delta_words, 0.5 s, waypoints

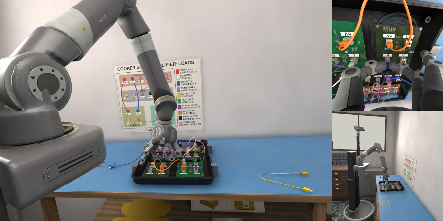R -42 382 782, -10 98 15, -99 -12 12, 4, tips 0 -15 158, 30 95 177, 0 13 160, -30 94 176. Base. Camera 437, -2 19 98, 100 8 0

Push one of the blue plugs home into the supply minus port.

R left 3 down 4 near 1 tipnear 8 tipleft 1 close 4t500510494i500500500m500482489r500500500 B500500500
